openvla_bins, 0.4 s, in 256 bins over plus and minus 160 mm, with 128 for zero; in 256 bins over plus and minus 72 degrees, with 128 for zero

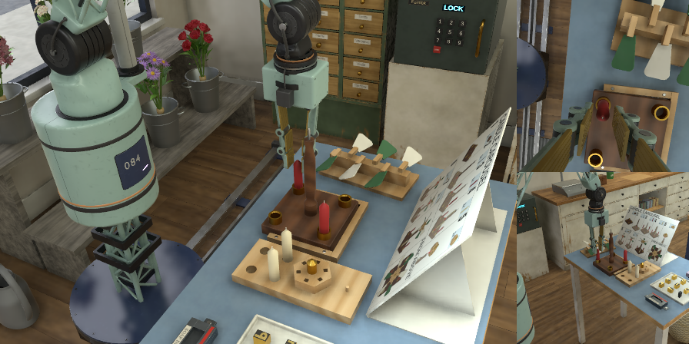R 91 -30 1241, 6 81 59, 87 25 -43, 34. Camera 1666, -7 -81 -58

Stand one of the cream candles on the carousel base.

103 108 83 128 128 128 49
